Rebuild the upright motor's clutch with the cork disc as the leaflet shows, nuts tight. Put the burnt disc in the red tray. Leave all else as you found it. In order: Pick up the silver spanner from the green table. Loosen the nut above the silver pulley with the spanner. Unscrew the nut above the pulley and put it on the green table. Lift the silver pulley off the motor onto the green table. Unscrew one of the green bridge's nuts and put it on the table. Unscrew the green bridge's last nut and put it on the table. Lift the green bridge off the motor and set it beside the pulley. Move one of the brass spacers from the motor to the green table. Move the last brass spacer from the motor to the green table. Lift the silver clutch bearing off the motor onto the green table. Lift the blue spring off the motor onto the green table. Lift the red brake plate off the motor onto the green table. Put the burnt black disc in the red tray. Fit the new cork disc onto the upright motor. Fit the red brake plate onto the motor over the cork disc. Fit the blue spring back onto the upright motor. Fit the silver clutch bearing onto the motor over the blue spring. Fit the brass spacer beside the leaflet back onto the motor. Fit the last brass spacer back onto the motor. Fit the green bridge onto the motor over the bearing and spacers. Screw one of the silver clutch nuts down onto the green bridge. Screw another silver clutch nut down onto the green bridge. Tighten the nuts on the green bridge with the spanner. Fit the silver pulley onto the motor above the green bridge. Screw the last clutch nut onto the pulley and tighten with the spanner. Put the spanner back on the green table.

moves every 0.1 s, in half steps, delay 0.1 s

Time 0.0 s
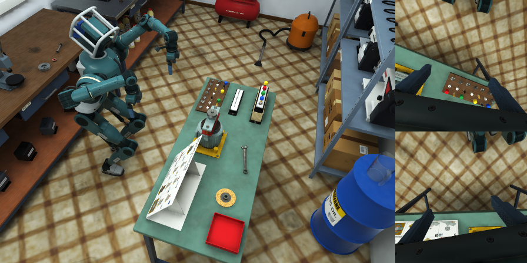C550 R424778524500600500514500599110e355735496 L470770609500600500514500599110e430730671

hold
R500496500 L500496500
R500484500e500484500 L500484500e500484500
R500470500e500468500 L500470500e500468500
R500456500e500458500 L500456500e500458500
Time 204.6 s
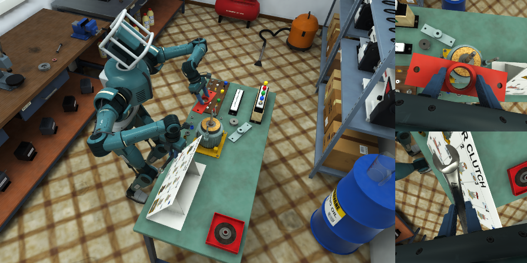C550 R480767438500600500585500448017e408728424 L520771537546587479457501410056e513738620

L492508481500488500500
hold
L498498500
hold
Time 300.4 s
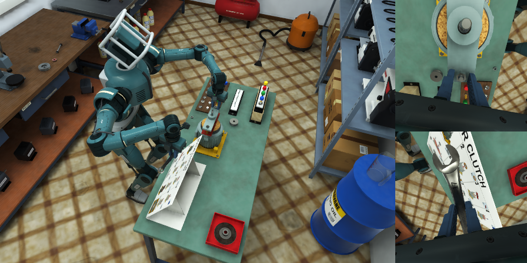C550 R480767439500600500585500448017e408728424 L537792546500600500404500528026e514746617

L500500500502380500500
L500500500500380498500
L500500500500382498500
L500500500502384498500e500488498
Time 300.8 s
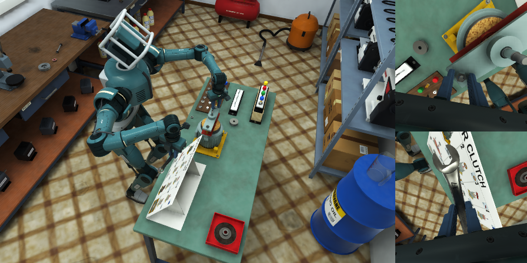C550 R480767438500600500585500448017e408728424 L537792546500600500412500453026e514746617

L500500500502384500500
L500498500500382500500
L498500502500380500500
L498500500502382498500
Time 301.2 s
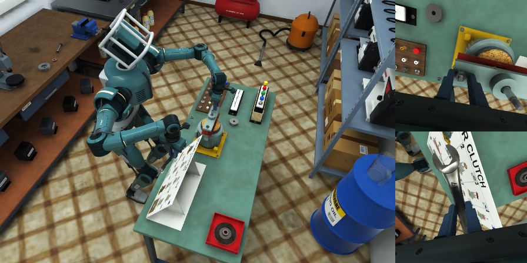C550 R480767438500600500585500448017e408728424 L537792546500600500479500402026e514744617

L500500500502382498500
L500500500500382500500
L500500500500382500500
L500500500502384500500
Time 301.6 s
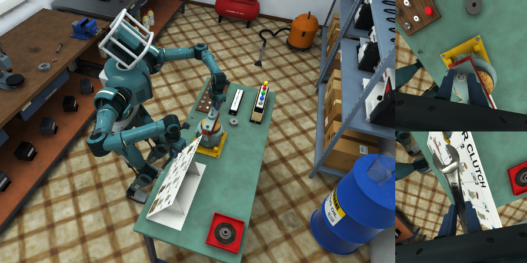C550 R480767438500600500585500448017e408728424 L537792546500600500562500421026e514744617

L500500500502408500500
L500500500500454500500
hold
hold
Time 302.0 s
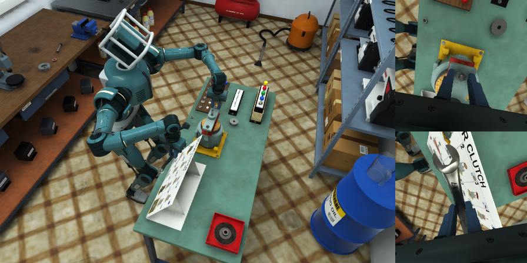C550 R480767438500600500585500448017e408728424 L537792546500600500596500473026e514744617

L500500500500500500474
hold
hold
hold
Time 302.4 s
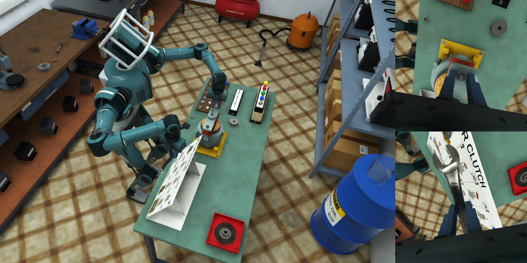C550 R480767438500600500585500448017e408728424 L537792546500600500596500474018e514744617

L500500500500510500500
L500500500500550500500
L500500500500592500500
L500500500500614500500
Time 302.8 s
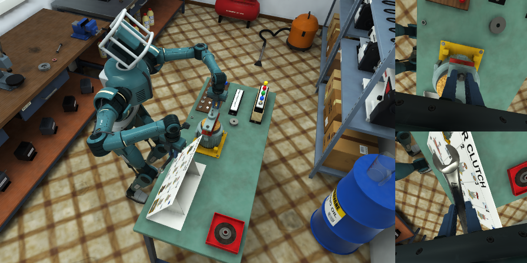C550 R480767438500600500585500448017e408728424 L537792546500600500591500459016e514744617

L500500500498618500500
L500500500498616502500
L500500500500618502500e500496498
L500500500500618500500
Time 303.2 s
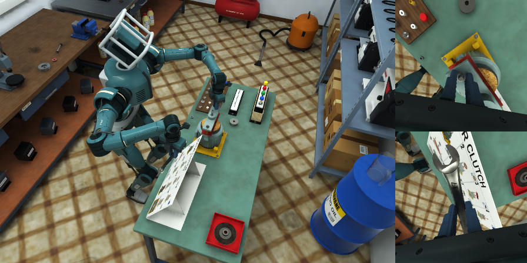C550 R480767438500600500585500448017e408728424 L537792546500600500519500402016e514745617

L500500500498616502500
L500500500498616502500
L500500500498618500500
L500500500498620500500
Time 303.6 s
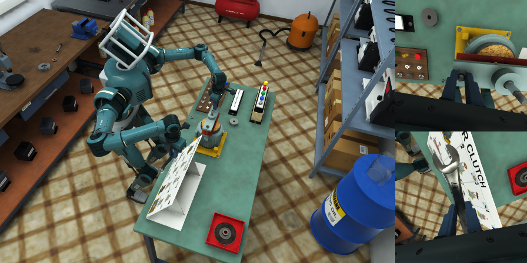C550 R480767438500600500585500448017e408728424 L537792546500600500446500416016e514745617

L500500500498618500500
L500500500500620502500
L500500500500616502500
L500500500498618502500
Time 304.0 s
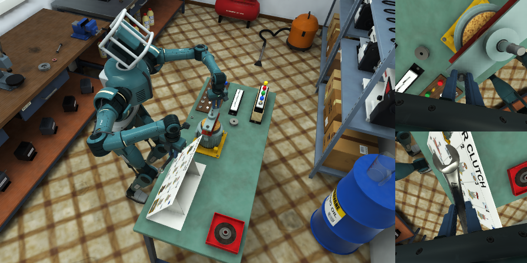C550 R480767438500600500585500448017e408728424 L537792546500600500400500498016e514746617

L500500500498618502500
L500500500498620502500
L500500500500620502500e500494498
L498500500500618502500
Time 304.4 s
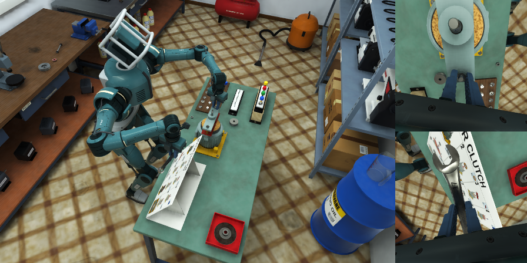C550 R480767438500600500585500448017e408728424 L537792546500600500427500568016e514747617

L498500500500618502500
L498500500498618502500
L498500500498620502500
L498500500500618502500
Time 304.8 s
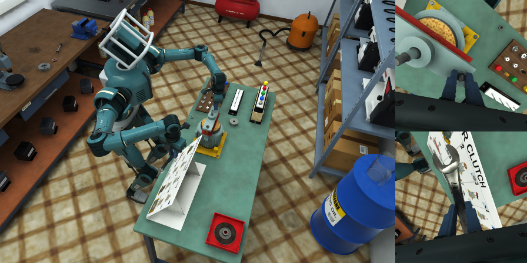C550 R480767438500600500585500448017e408728424 L537792546500600500505500600016e514746617

L498500500500610502510
L498500500500570502500
L500500500500526500500
hold
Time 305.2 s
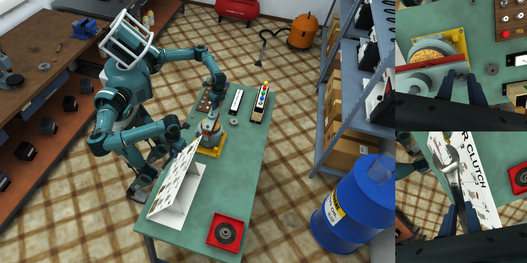C550 R480767438500600500585500448017e408728424 L537792546500600500570500571026e514747617

L500500500500492500500
L500500500500452500500
L500500500500410500500
L500500500500390500500
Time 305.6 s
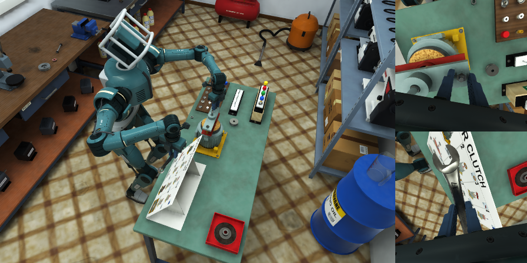C550 R480767438500600500585500448017e408728424 L537792546500600500561500579026e514747617

L500500500500388498500
L500500500502388498500e500490498
L500500500502388500500
L500498500500388500500
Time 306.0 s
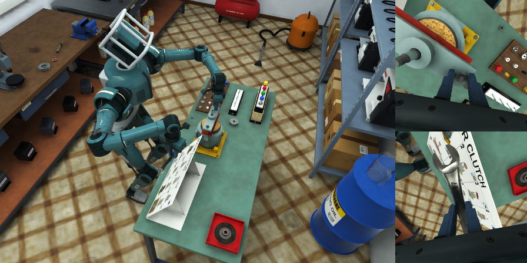C550 R480767438500600500585500448017e408728424 L537792546500600500484500599026e514746617

L500498500500388498500
L500500502500384498500
L500500500500386498500
L500500500500388500500
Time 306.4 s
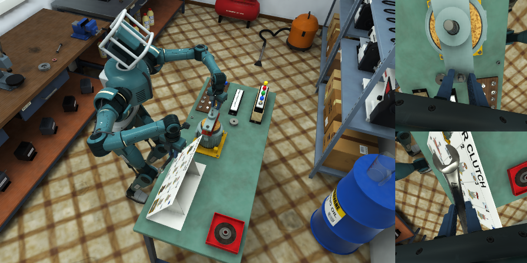C550 R480767438500600500585500448017e408728424 L537792546500600500411500545026e514746617

L500500500500386500500
L500500500502386500500
L500500500502388500500
L500500500502388498500
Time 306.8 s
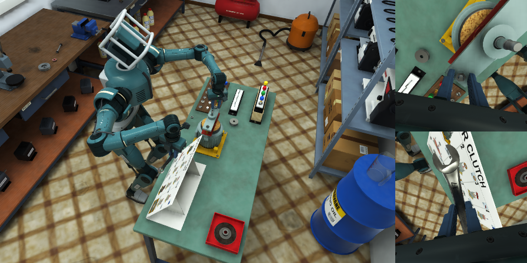C550 R480767438500600500585500448017e408728424 L537792546500600500404500473026e514746617

L500500500500384498500
L500500500500388498500
L500500500500386500500e500492500
L500500500502388500500
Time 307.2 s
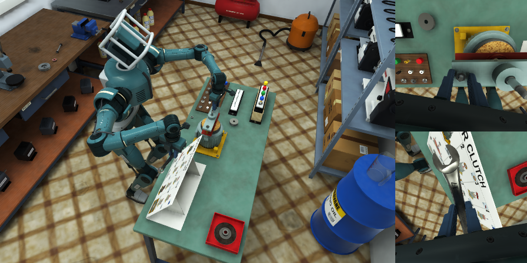C550 R480767438500600500585500448017e408728424 L537792546500600500464500407026e514745617

L500500500502394500500
L500502500500434500500
L500500500500476500500
hold
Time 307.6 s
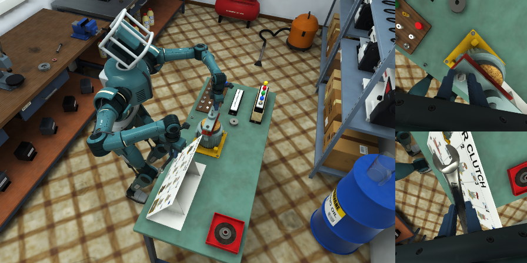C550 R480767438500600500585500448017e408728424 L537792546500600500524500403026e514745617

hold
L500500500500500500474
hold
hold
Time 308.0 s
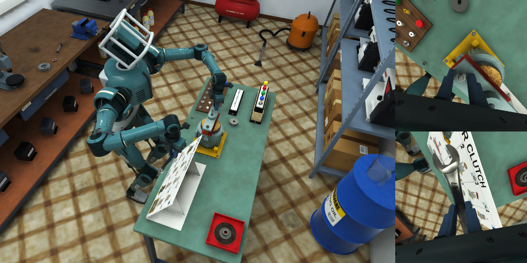C550 R480767438500600500585500448017e408728424 L537792546500600500525500403022e514745617

L500500500
L500500500500508500500
L500500500500546500500
L500500500498586500500
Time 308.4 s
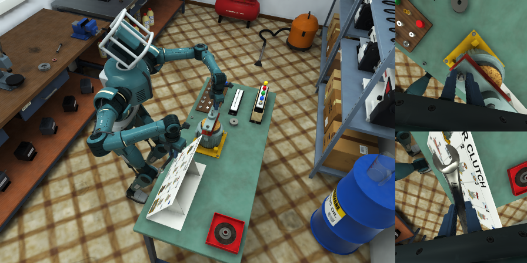C550 R480767438500600500585500448017e408728424 L537792546500600500523500403017e514745617

L500500500498608500500
L500500500498610500500
L500500500498610500500
L500500500498610502500
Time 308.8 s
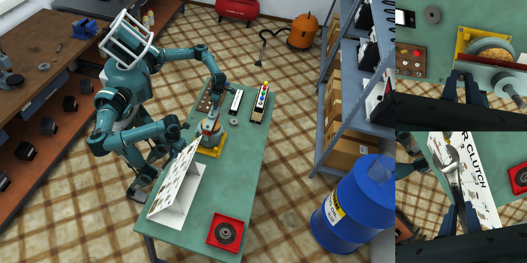C550 R480767438500600500585500448017e408728424 L537792546500600500454500411016e514745617

L500500500500610502500
L500500500500612502500
L500500500498612502500
L500500500498610502500
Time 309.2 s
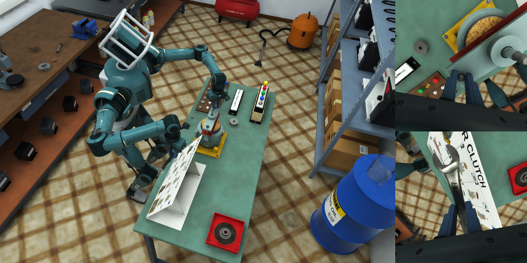C550 R480767438500600500585500448017e408728424 L537792546500600500404501473016e514746617

L500500500498610502500e500496500
L500500500500612502500
L500500500500612502500
L498500500500608502500
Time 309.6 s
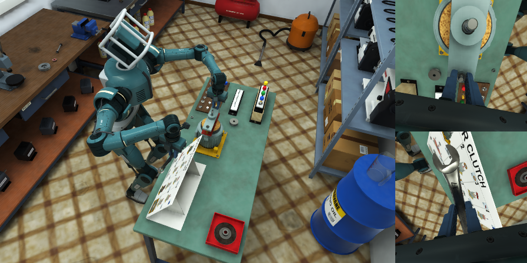C550 R480767438500600500585500448017e408728424 L537792546500600500414500552016e514746617

L498500500500590502500
L498500500500572502500
L498500500500564502500
L498500500500558502500
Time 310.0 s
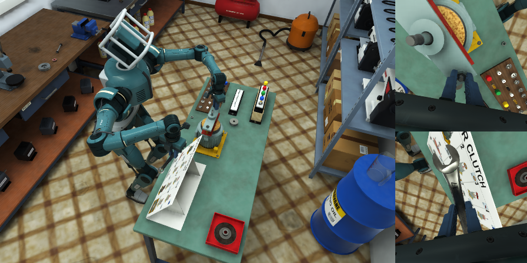C550 R480767438500600500585500448017e408728424 L537792546501600500465500594016e514746617

L498500500500538502500
L500500500500516500500
hold
hold
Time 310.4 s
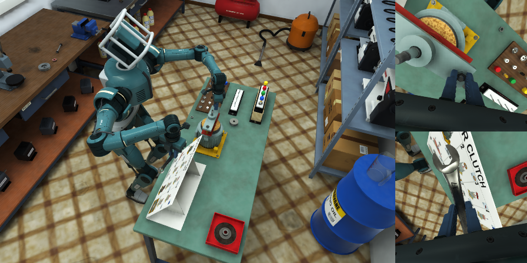C550 R480767438500600500585500448017e408728424 L537792546500600500491500600016e514747617

L500500500500502500511
hold
hold
hold
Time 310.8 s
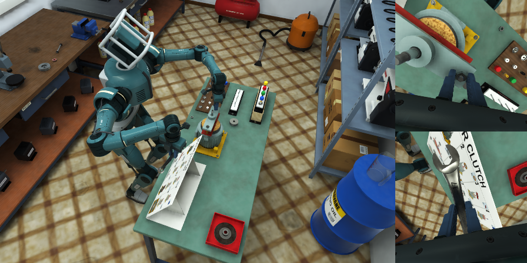C550 R480767438500600500585500448017e408728424 L537792546500600500492500600027e514747617

L500480500
L500446500
L504426518
L513426553
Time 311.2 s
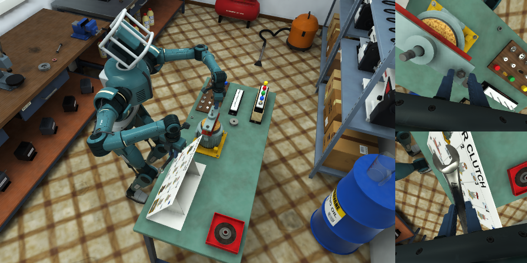C550 R480767438500600500585500448017e408728424 L537787546500600500492500600027e514744616

L524436586e483468564
L529452604e475462579
L530466610e471472579
L530474612
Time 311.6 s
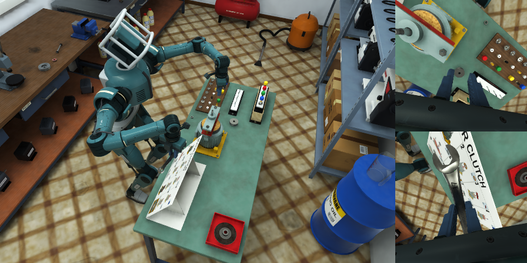C550 R480767439500600500585500448017e408728424 L541774562501600500492500600027e511737628

L532478614
L534482615
L532486610500500500500
L529490600
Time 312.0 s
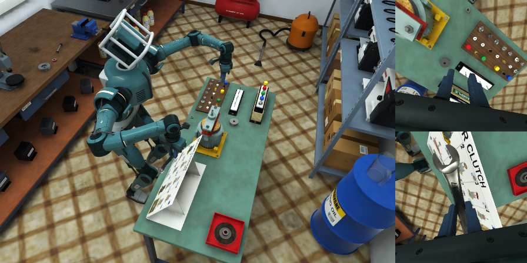C550 R480767438500600500585500448017e408728424 L548769587500600500492500600027e504736643

L523492582
L515496559
L509498533
L503500514
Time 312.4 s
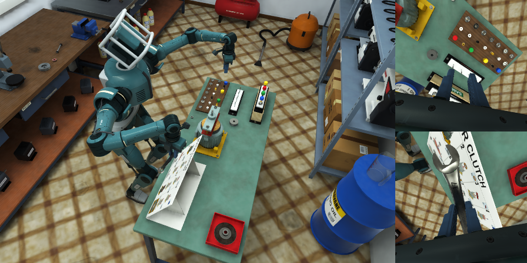C550 R480767439500600500585500448017e408728424 L553767604500600500492500600027e500738651

hold
hold
L500500500
B501500500
B509499500
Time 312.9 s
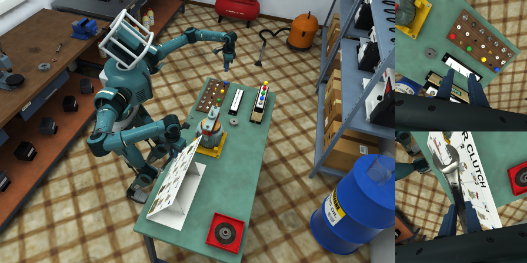C550 R480767438500600500585500448017e408728424 L554767606500600500492500600027e499738651

B522498500
B531497500
L506504497500500502500 B529497500
B516498500
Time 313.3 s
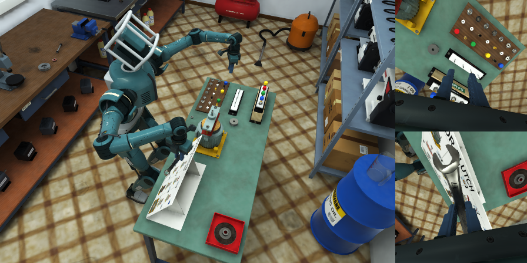C550 R491768434500600500585500448017e418728419 L564767601500600500492500600027e509738647

hold
hold
hold
hold
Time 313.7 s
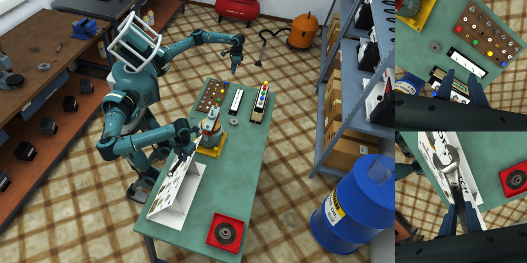C550 R491767434500600500585500448017e419728419 L564767601500600500492500600027e510738646

hold
hold
R514496525500484500500
R533494551500464500500
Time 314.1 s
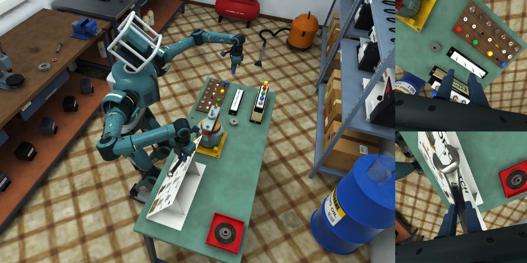C550 R492767435500600500587500452017e420728419 L564767601500600500492500600027e510738646

R551492580500440502500
R563492597500422500500
R568496607500412500500e590474538
R568500611502408500500e592478546
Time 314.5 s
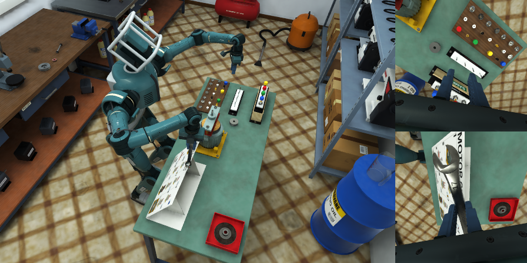C550 R503766452500600499600500495017e432724423 L564767601500600500492500600027e510738646

R568506611502408500500e591486550
R568510611502406498500e593494558
R570512606500410498500e590502564
R569516604500412498500e589508573
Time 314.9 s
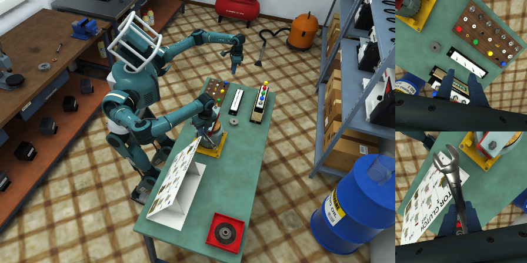C550 R518767475500600500580500560017e452721434 L564767601500600500492500600027e510738646

R565520597502418500500e579516571
R558526585502428500500e566518568
R541530561500448498500
R525528536500466498500
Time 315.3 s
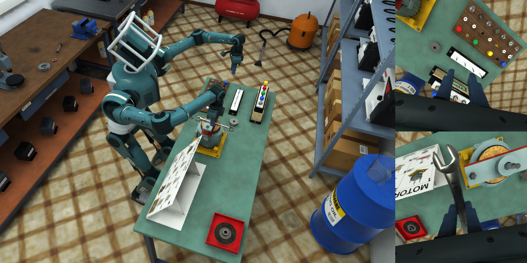C550 R531772495499600500535500594017e470723450 L564767601500600500492500600027e510738646

R511514513
R504504502500496498500
hold
R500498500500500500500
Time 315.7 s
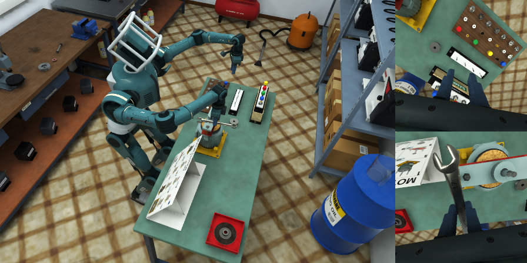C550 R533775498500600500524500597017e473726454 L564767601500600500492500600027e510738646

hold
hold
R520512502
R541526506500502500500
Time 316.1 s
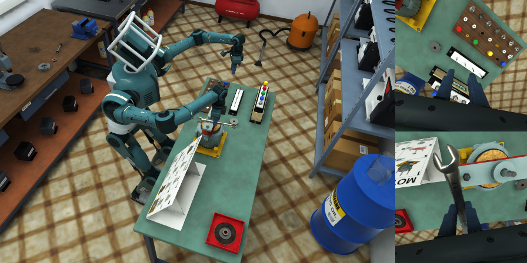C550 R535776498500600500524500597017e474726455 L564767601500600500492500600027e510738646

R555536509
R561536509500502500500
R563536509
R559538509500502498500
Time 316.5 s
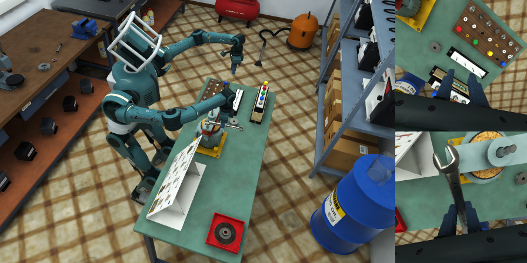C550 R545783500499600500526500597017e479731462 L564767601500600500492500600027e510738646

R541542508
R520544504500502498500
R498530500
R484514499
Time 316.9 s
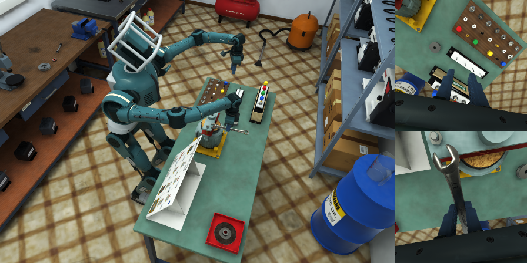C550 R553792501500600500527500596017e484737471 L564767601500600500492500600027e510738646

R486502499
hold
R498498500500500502500
hold
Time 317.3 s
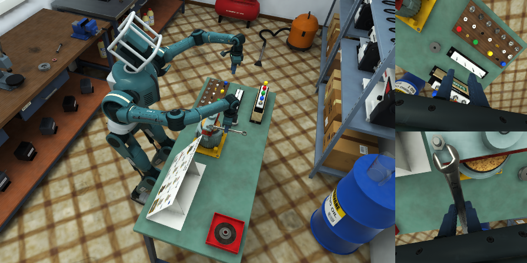C550 R550793501500600500527500596017e483737468 L564767601500600500492500600027e510738646

hold
hold
R496500500
R492500501
R490498499
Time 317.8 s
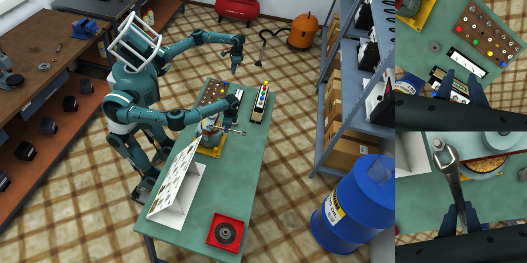C550 R550793502500600500527500596017e483737468 L564767601500600500492500600027e510738646

R488498499
R490498499
R490500499
R490500499
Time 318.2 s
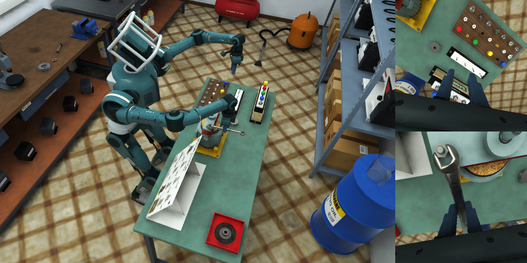C550 R548793502500600500527500596017e482737466 L564767601500600500492500600027e510738646

R490498499
R494498499
hold
hold
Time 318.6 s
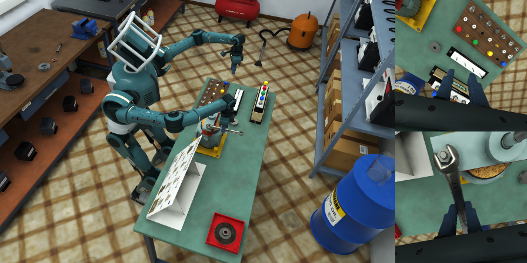C550 R546793502500600500528500596017e481736464 L564767601500600500492500600027e510738646

R495500488498514500500
R492500479498528500500
R490498475500534500500
R490500473500534500500
